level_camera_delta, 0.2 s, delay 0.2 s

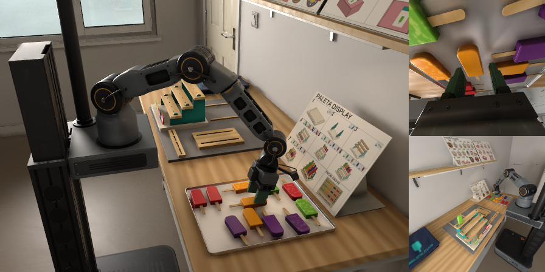R 161 725 1007, -26 96 -6, 25 1 -97, 48. Base. Camera 775, -1 45 89, 100 1 0

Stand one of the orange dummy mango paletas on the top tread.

R502501501500500499500 B500500500
